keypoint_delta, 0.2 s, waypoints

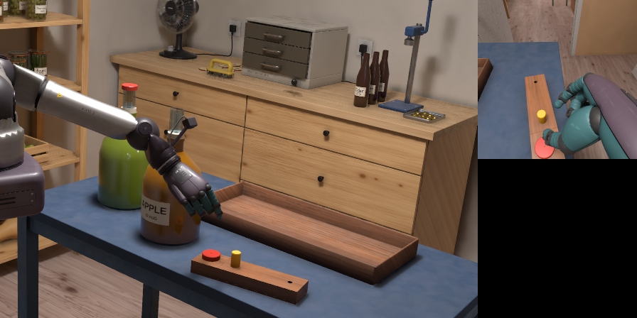R -8 626 1590, 48 82 30, 53 0 -85, 22, tips 15 21 124, 15 73 125, 6 44 74, -10 40 66, -21 39 60. Camera 1589, 2 30 95, 100 -8 0

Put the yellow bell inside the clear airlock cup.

R516536476508500495505499484t500500500i500500500m500500501r499500500l501500500
